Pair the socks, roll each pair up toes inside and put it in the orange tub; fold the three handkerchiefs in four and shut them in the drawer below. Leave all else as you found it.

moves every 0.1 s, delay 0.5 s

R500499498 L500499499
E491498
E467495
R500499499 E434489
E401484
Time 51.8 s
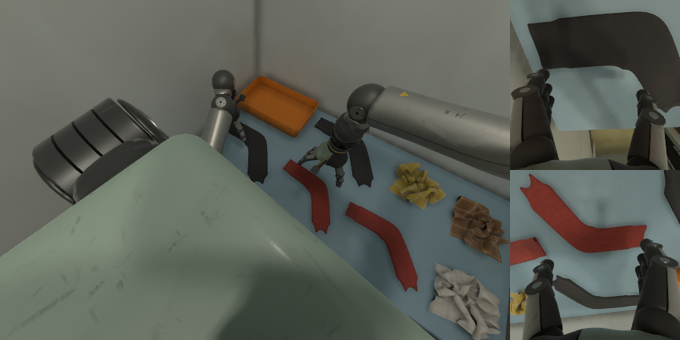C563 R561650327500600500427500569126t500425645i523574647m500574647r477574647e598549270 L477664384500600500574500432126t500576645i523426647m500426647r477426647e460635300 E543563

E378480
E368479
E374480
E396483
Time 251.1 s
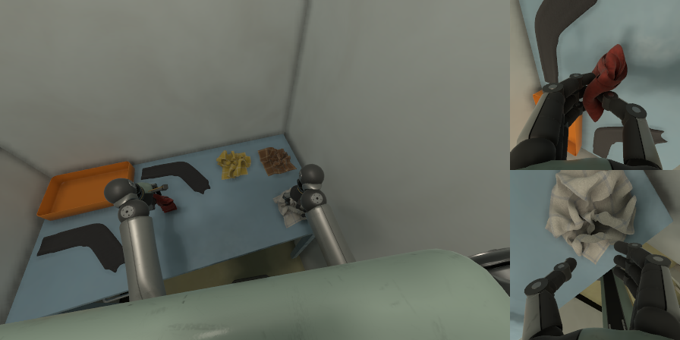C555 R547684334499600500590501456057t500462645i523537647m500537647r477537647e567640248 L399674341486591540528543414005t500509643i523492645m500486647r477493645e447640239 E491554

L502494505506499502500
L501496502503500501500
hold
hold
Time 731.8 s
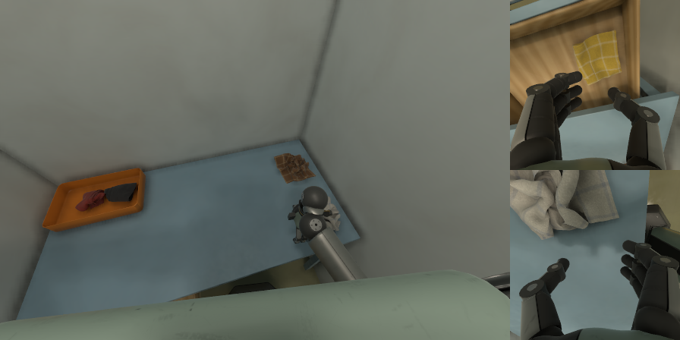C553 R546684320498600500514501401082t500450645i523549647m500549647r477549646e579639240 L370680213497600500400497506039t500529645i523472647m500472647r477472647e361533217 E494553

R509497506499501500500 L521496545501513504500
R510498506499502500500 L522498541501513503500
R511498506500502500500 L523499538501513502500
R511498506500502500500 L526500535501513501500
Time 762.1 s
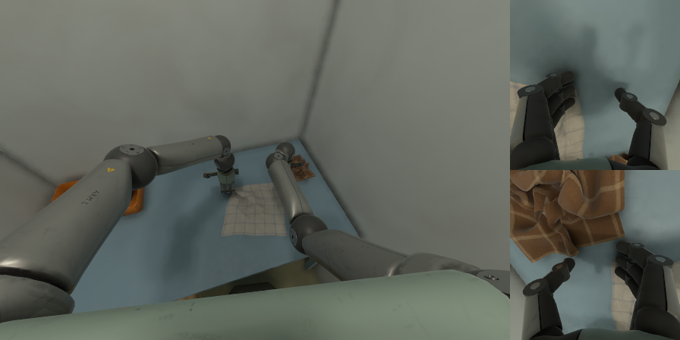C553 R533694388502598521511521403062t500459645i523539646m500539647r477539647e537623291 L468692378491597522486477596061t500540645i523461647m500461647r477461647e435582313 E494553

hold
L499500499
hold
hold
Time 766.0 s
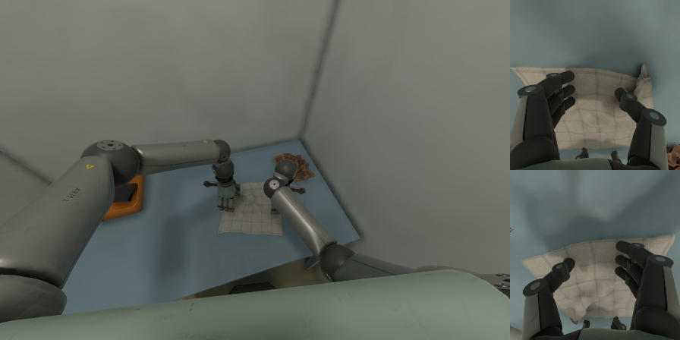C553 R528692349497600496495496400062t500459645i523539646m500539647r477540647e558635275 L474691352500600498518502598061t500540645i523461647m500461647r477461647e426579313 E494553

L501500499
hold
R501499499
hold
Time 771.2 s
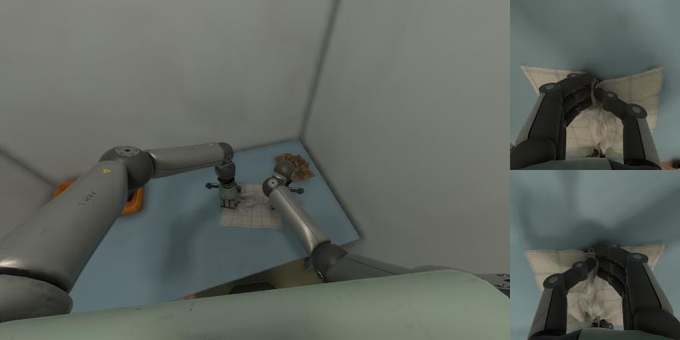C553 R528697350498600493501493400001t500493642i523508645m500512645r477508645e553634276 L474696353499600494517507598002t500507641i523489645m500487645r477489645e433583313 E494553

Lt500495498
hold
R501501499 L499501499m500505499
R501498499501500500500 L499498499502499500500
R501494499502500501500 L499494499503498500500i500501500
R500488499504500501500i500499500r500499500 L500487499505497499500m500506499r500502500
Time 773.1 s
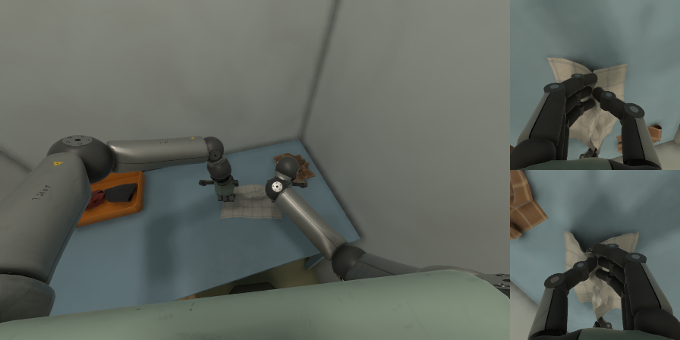C553 R527680353498599514501514401000t500494642i523506644m500511646r477506644e565635275 L473679355501599516505484599000t500505642i523494645m500489647r477495645e416574311 E494553

R497487512505498500500 L497488509505497501500
R497488513505498500500 L497488509505497501500t500494497r500501500
R497489513505499500500 L497489510505497500500
R497490514505499500500 L497490510505497500500i500501500
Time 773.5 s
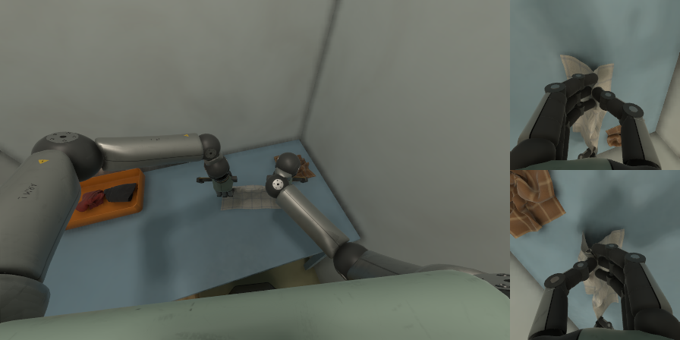C553 R527675357497598521502521402000t500494642i523505644m500511646r477506644e567634276 L472674357500597524501476597000t500504643i523495645m500488647r477495645e412571311 E494553

R497491514505498501500 L498492510505498500500
R497493513505498501500 L498493511505498500500
R497494514506499500500 L497494512505498500500t500493497
R497494515506499500500 L497494512505498501500
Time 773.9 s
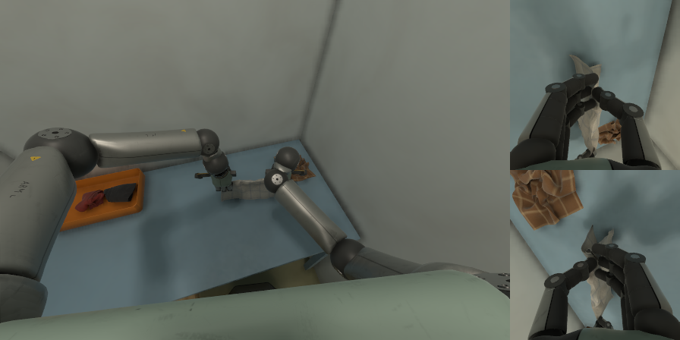C553 R525669364496596529505529404000t500494642i523505644m500511646r477505645e565633278 L470668362498595531496469595000t500504643i523496645m500488647r477496645e411569311 E494553

R498495513505499500500 L497496511505499501500
R498496511504500500500 L498497510505499500500r500501500
R499498508503500500500 L498498507m500510497
R499498504 L499498504502500500500
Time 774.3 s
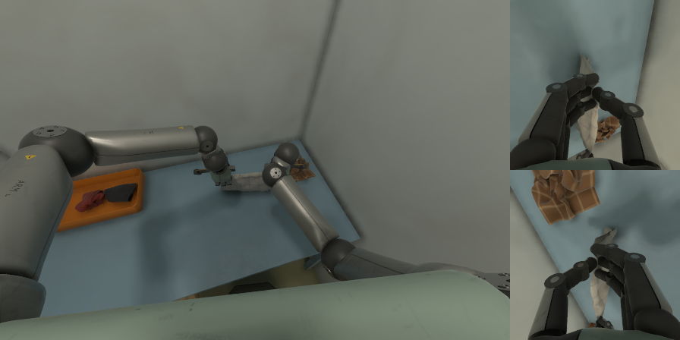C553 R524665370494593535507536407000t500494642i523505644m500511646r477505644e558633278 L469664368497592538492462592000t500504643i523496645m500488647r477496644e410568311 E494553

R500499501501500500500
Li500501500
Lr500501500
hold
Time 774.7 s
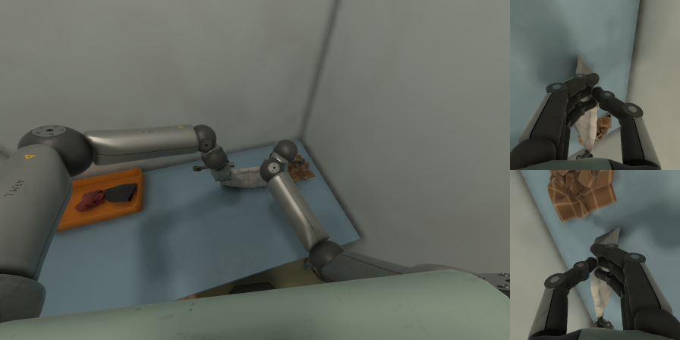C553 R523664377494591541508542410000t500494642i523505644m500511646r477505644e550633277 L468663373496590544491456589000t500504643i523496645m500488647r477497644e410567311 E494553

hold
Lt500492497
hold
hold
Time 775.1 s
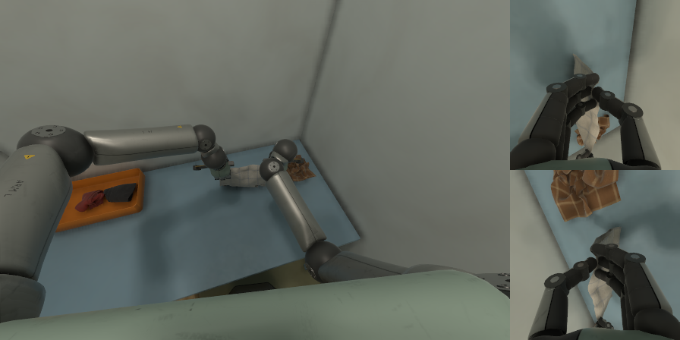C553 R522664378494590542508543410000t500494642i523505644m500511646r477505644e548633277 L468663374496589545491454589000t500504643i523497645m500488648r477497644e410567311 E494553

Lt500492496i500501499m500511496
Lr500501500
hold
hold
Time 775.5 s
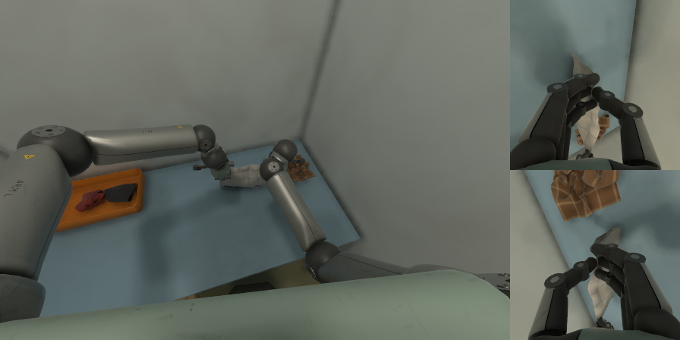C553 R522664378494590542508543410000t500494642i523505644m500511646r477505644e548633277 L468663374496589545491454589000t500504643i523497645m500488648r477498644e410567311 E494553

Re502501498
R500498499e507503497
Re507503496
R500499498e505503496
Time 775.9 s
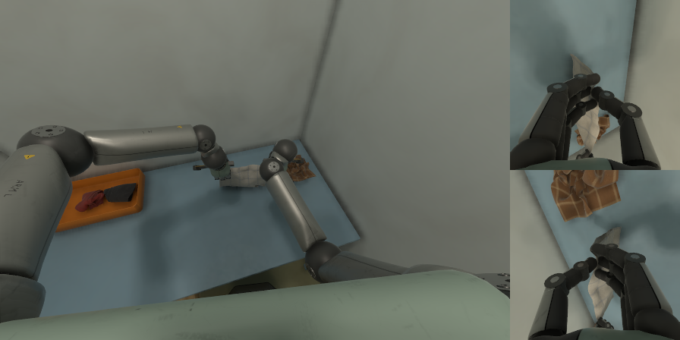C553 R522664378494590542508543410000t500494642i523505644m500511646r477505644e548633277 L468663374496589545491454589000t500504643i523498644m500488648r477498645e410567311 E494553

R500500496501500501500 L501501497
R501502493502500501500 L502503494502500501500
R500504490504500501500 L503505490503500501500e501503500
R500506488505500500500 L503507487503499500500e500502500
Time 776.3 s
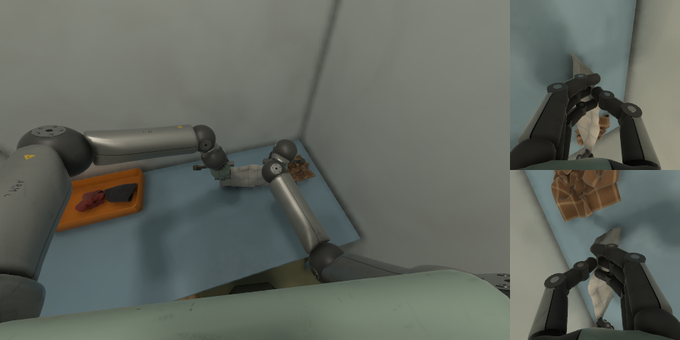C553 R522664378494590542508543410000t500494642i523505644m500511646r477505644e550633276 L468663374496589545491454589000t500504643i523498644m500488648r477499645e410567311 E494553

R502508486504500500500 L503508486504499500500e499505499
R503509486504500500500 L502510486504500501500e499509498
R502510486505501500500 L502511486504500501500
R502511486505501501500 L502511487505500500500
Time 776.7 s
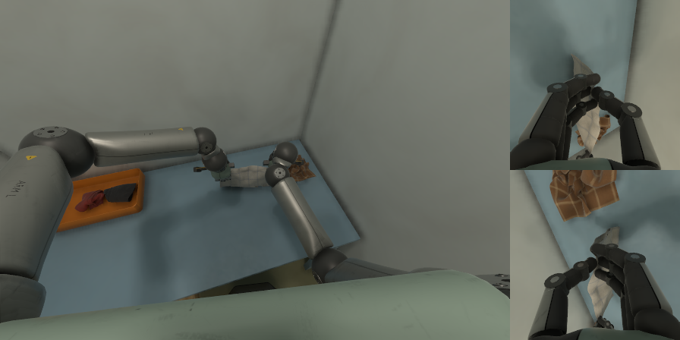C553 R522665376493589544508545411000t500494642i523505644m500511646r477505644e552635273 L468664372495588547491453588000t500504643i523498644m500488648r477499644e410568310 E494553

R503511487504500501500 L502511486505500500500
R502511486504500500500e492501474 L502510486504500501500
R502511486504500500500e501502477 L502510486503500501500
R503511487504500500500e502501478 L503511486503500500500
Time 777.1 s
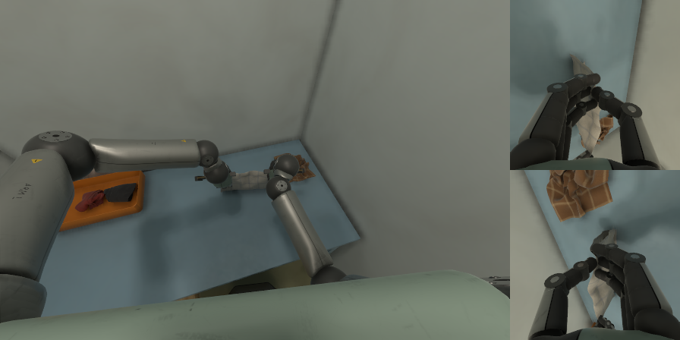C553 R523668371493587549508550414000t500494642i523505644m500511646r477505644e550638263 L469668368494586551491449585000t500504643i523498644m500488648r477499644e410570310 E494553

R503511487503500500500e504501480 L503511487503500500500
R501511486503500501500e503500480 L503510487503500500500
R502510486503500501500e500499480 L503510486503500500500
R502510486503500500500e498498480 L502510485503500500500
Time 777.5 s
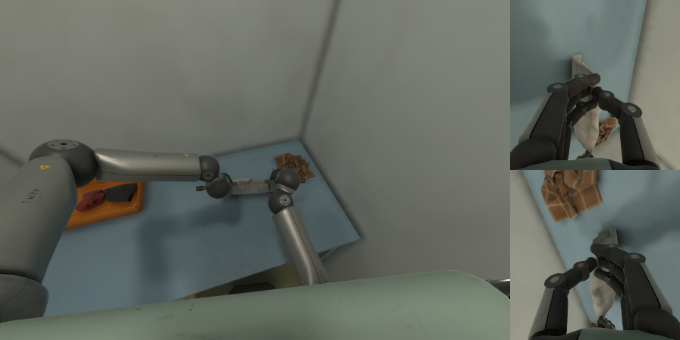C553 R524674365492583555507556417000t500494642i523505644m500511646r477505644e546639250 L470673362493582557492443581000t500504643i523498644m500488648r477499644e409574309 E494553

R502510486503500500500e505499483 L502510486503500501500
R502510486503500501500e507499484 L503510486503500501500
R503511486e504498484 L503510486
R503510486502500500500e502498484 L502510486502500500500
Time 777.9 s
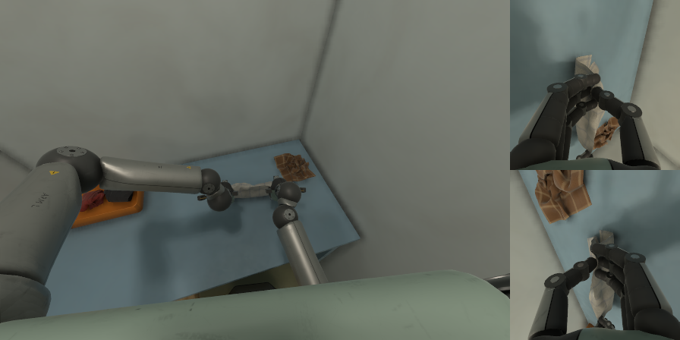C553 R525679360492581559507559420000t500494642i523505644m500511646r477505644e547639240 L471678357493580560491440579000t500504643i523498644m500488648r477499644e410578308 E494553

R502509486503500500500m500493498e502498484 L502510485503500500500
R501509485e503497484 L502509485
R502509485501500500500 L503508485501501500500
R503508485501500500500t500505498 L503508485
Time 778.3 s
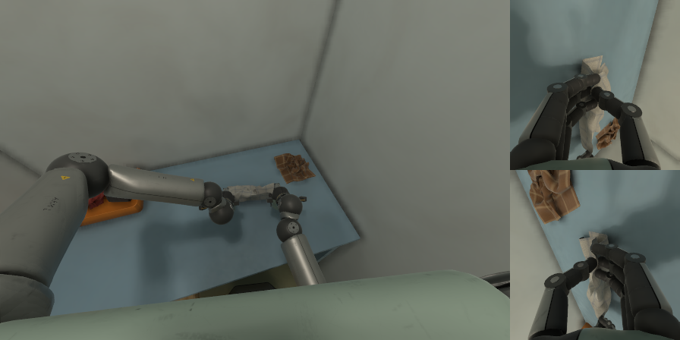C553 R525684354492578562506563423000t500494642i523505644m500511646r477505644e549639231 L472683350493577564492436576000t500504643i523498644m500488648r477499644e411582308 E494553

R503508485 L503508484
R502508484e496496486 L502507484
R502506484i500499500e495495486 L502506484
R502505484 L503505484
